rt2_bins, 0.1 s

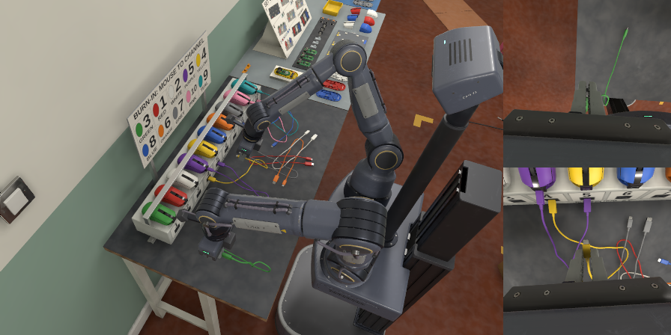R 513 -77 135, 24 2 -97, 7 -100 -1, 11. L 396 339 247, 1 1 -100, 0 -100 -1, 3. Base. Camera 156 714 1187, 23 -57 -79, -92 -40 2

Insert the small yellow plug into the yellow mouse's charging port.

0 140 128 123 128 128 126 255 128 128 128 128 128 128 255 128 128 128
